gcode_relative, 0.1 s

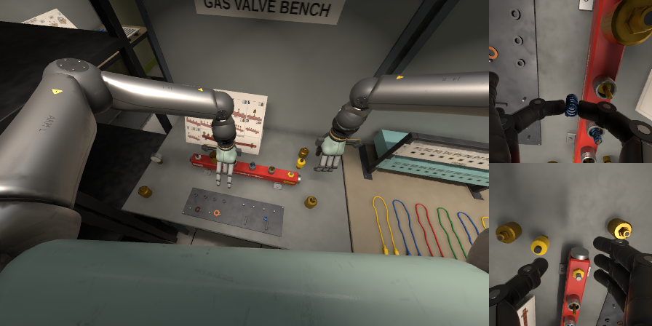R 517 -291 178, -1 1 -100, -100 -2 1, 55, tips 0 -37 144, 23 35 146, 0 36 147, -23 36 147. L 497 82 137, 0 0 -100, 99 -17 0, 10, tips 0 16 128, 23 -87 141, 0 -12 130, -23 -88 140. Base. Head 2 57. Camera 126 2 747, 54 2 -84, 4 -100 0

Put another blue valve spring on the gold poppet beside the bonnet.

T1 G91 G1 X0.0 Y0.0 Z0.0 A0.0 B0.0 C0.0 S55.5
T2 G91 G1 X16.5 Y-2.2 Z1.2 A0.0 B0.0 C0.0 S0.0
